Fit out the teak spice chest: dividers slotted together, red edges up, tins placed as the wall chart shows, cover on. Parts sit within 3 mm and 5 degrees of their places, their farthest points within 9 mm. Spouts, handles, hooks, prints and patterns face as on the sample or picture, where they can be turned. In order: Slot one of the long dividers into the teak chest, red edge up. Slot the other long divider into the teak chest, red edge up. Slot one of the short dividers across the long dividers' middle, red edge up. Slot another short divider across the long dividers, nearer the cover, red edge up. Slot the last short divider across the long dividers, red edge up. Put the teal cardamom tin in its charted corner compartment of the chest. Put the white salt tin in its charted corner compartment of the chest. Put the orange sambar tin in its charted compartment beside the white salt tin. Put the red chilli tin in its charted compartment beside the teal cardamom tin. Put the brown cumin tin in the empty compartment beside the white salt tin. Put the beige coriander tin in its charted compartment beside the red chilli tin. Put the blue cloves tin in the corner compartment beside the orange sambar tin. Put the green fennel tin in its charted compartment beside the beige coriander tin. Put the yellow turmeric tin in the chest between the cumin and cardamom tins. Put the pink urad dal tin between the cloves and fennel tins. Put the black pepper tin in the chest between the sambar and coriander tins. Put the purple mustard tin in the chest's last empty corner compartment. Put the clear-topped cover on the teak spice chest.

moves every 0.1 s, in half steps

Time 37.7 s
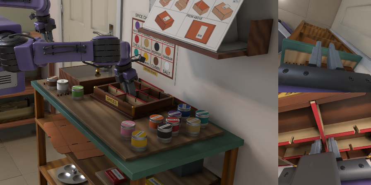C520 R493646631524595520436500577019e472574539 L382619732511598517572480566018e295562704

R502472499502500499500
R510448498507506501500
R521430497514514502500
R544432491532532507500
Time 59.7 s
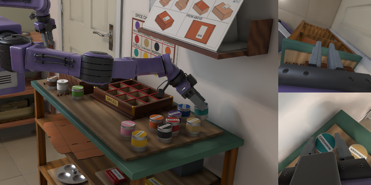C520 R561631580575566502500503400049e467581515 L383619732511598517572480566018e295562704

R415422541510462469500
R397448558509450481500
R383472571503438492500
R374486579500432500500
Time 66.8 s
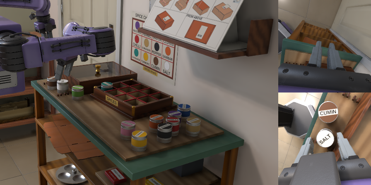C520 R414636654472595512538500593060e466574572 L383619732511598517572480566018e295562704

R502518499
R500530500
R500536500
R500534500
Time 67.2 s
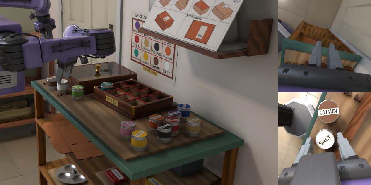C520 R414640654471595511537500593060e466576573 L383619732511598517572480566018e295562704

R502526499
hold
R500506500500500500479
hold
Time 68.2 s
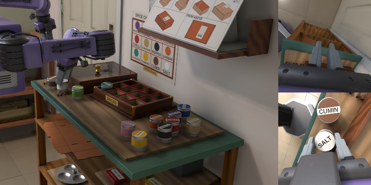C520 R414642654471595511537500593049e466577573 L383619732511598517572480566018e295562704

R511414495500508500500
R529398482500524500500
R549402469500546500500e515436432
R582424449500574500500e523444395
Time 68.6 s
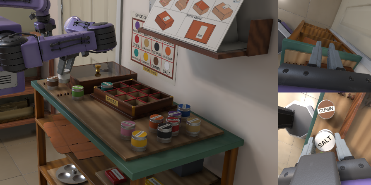C520 R418628652473595514547500588049e467569568 L382619732511598517572480566018e295562704

R611450434500598500500e523454371
R634474422500616500500e517462354
R644490415500628500500e507468352
R650498410500632500500e497478358
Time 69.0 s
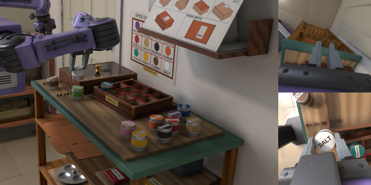C520 R436622641485595527587500549049e470562547 L383619732511598517572480566018e295562704

R651500407500636500500e488482372
R653500406500636500500e482486387
R653500406500636500500e479490406
R655500405500636500500e480492421
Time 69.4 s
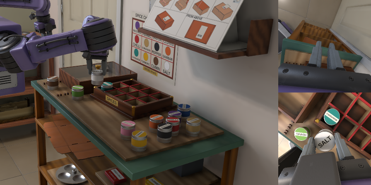C520 R460622627506595530598500479049e467560528 L383619732511598517572480566018e295563704

R655500405500636500500e482494440
R652500404497636499500e485492456
R647502407497632499500
R629514417497616499500
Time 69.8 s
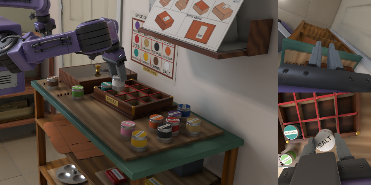C520 R483622613524595519560501420049e465559519 L383619732511598517572480566018e295562704

R607524431499596498500
R577532452499566498500
R548532470499542498500
R526524484
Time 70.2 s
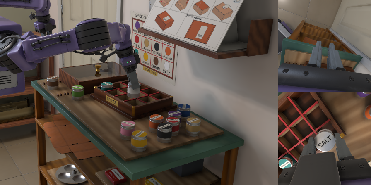C520 R497626604530595506520500402049e465558519 L383619732511598517572480566018e295562704

hold
hold
hold
hold
R500510500
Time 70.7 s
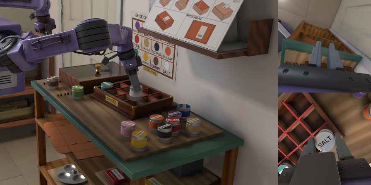C520 R498628603530595505516500401049e465559519 L383619732511598517572480566018e295562704

R497522499e504514500
R497538499
R497548499
R500550500
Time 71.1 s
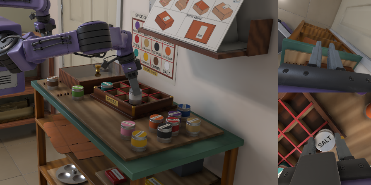C520 R498632603530595505516500401049e466561520 L383619732511598517572480566018e295562704

R500548500
R500538500
R500528500
hold
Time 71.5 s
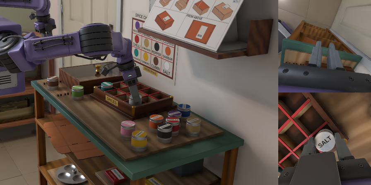C520 R498639603530595505516500401049e466562521 L383619732511598517572480566018e295562704

hold
hold
hold
R500502500500500500515
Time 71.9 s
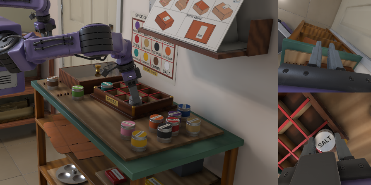C520 R498640603530595505516500401054e467563521 L382619732511598517572480566018e295562704

hold
hold
hold
R499496498
R499488498
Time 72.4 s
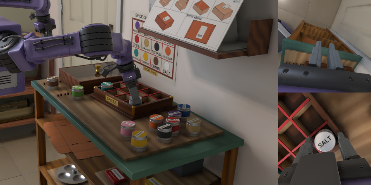C520 R498640603530595505516500401064e467563521 L383619732511598517572480566018e295562704

R499476498
R504466494500504500500
R509460485500508500504
R520468462497520499500e491498476
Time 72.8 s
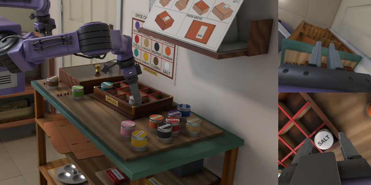C520 R499635601531595504514500401068e466561520 L383619732511598517572480566018e295562704

R534480439497532497500e489506466
R549492405497550493500e486516454
R563496381496562491500
R570500365496570486500
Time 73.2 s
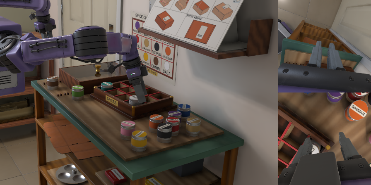C520 R506633587534594494488498401068e464563513 L383619732511598517572480566018e295562704

R573500361495572485500
R566504374497566484500
R555506394497556484500
R538512424497540488500e491524476
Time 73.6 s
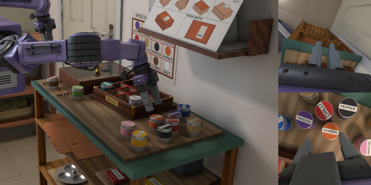C520 R516634568537591481456499410068e460566505 L383619732511598517572480566018e295562704

R526516451499526492500e497520488
R513516475498514496500e500514496
R506508489e499504498
hold
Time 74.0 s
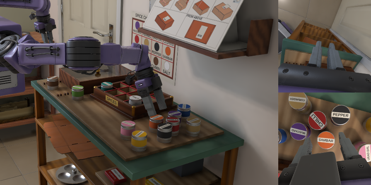C520 R518636564537590477448500414068e460568504 L383619732511598517572480566018e295562704

hold
hold
hold
R500510500
R500520500
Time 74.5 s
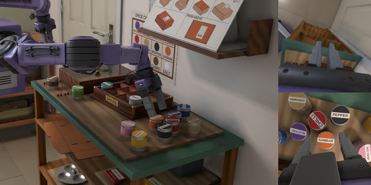C520 R518636564537590477448500414068e460568504 L383619732511598518572480566018e295563704

R499532498
R500538500
R500534500
R500526500
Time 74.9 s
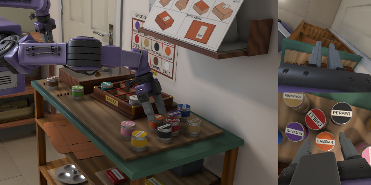C520 R518641564537590477448500415068e460569505 L383619732511598518572480566018e295563704

hold
R500506500500500500472
hold
hold
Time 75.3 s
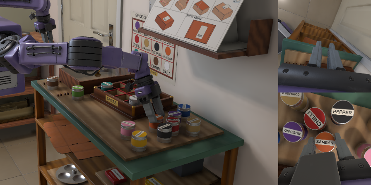C520 R518643564537590477448500414049e461569505 L383619732511598517572480566018e295563704

hold
R500498500
R500490500
R500474500
R499444503500498500500
R498416510500492500500
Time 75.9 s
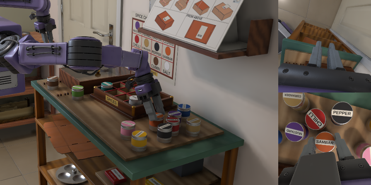C520 R518640564537590477448500414049e460568504 L383619732511598517572480566018e295563704

R495400528500476500500
R493400552499456498500
R488420585499428498500e500488504
R484446615500404500500e506490513
